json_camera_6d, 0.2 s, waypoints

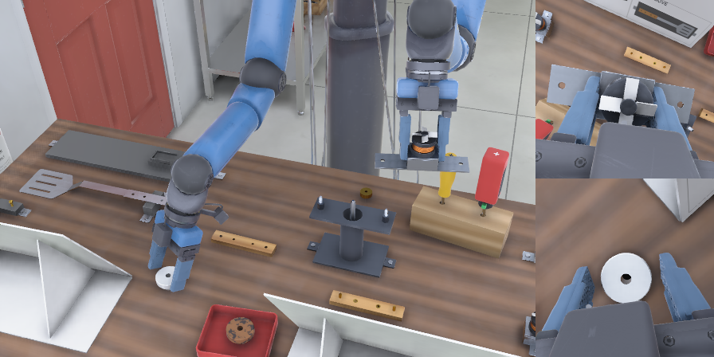R -201 189 1320, -27 88 39, -64 -46 61, 70. L 260 -44 1116, -1 97 23, -99 -5 14, 50. Base. Camera 1009, -5 -77 -64
{"right": {"position": [-0.201, 0.189, 1.320], "rotation": [-0.716, 0.084, -0.693, -0.643, -0.465, 0.609], "gripper": 0.070}, "left": {"position": [0.260, -0.044, 1.116], "rotation": [-0.147, 0.228, -0.963, -0.989, -0.045, 0.140], "gripper": 0.050}, "base": [0.000, 0.000, 0.000]}

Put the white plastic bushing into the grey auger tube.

{"right": {"position": [-0.201, 0.188, 1.320], "rotation": [-0.716, 0.083, -0.693, -0.643, -0.464, 0.609], "gripper": 0.044}, "left": {"position": [0.260, -0.046, 1.116], "rotation": [-0.147, 0.226, -0.963, -0.989, -0.045, 0.140], "gripper": 0.030}, "base": [0.000, 0.000, 0.000]}
